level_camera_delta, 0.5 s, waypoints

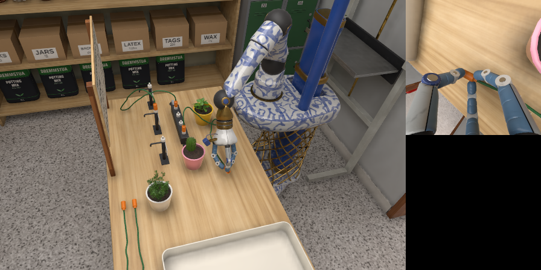R 129 903 731, 9 87 -49, -14 50 86, 18, tips 0 -26 146, 11 3 145, -13 4 145. Base. Camera 953, 3 71 70, 100 -5 0

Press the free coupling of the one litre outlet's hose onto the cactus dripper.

R500500500500500500482t500500500i483497492m517496492 B500500500
